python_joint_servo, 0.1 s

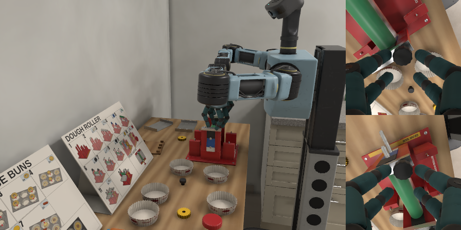R joints 97 35 -94 129 94 -87 -64, 318 -63 183, 0 0 -100, -93 36 0, 30, tips 19 -23 131, 19 23 131, -19 23 131, -19 -22 131. L joints 95 45 -93 135 93 -88 56, 317 107 182, 0 0 -100, -84 55 0, 30, tips 19 23 131, 19 -23 131, -19 -23 131, -19 23 131. Torso joints 706. Base. Camera 159 1257 612, 27 -91 -32, -96 -28 -2
right.servo_j([1.688, 0.603, -1.639, 2.260, 1.638, -1.511, -1.120])
right.gripper.move(0.030)
right.move_thumb(0.019, -0.023, 0.131)
right.move_index(0.019, 0.023, 0.131)
right.move_middle(-0.019, 0.023, 0.131)
right.move_ring(-0.019, -0.022, 0.131)
left.servo_j([1.656, 0.788, -1.616, 2.352, 1.620, -1.537, 0.984])
left.gripper.move(0.030)
left.move_thumb(0.019, 0.023, 0.131)
left.move_index(0.019, -0.023, 0.131)
left.move_middle(-0.019, -0.023, 0.131)
left.move_ring(-0.019, 0.023, 0.131)
torso.move(0.706)
base.move(0.000, 0.000, 0.000)

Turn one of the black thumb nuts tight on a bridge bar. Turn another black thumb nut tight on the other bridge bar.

right.servo_j([1.674, 0.603, -1.626, 2.302, 1.630, -1.517, -1.775])
right.move_ring(-0.019, -0.022, 0.130)
left.servo_j([1.667, 0.805, -1.627, 2.396, 1.621, -1.530, 1.710])
left.move_index(0.019, -0.024, 0.131)
left.move_middle(-0.019, -0.022, 0.131)
left.move_ring(-0.019, 0.023, 0.130)
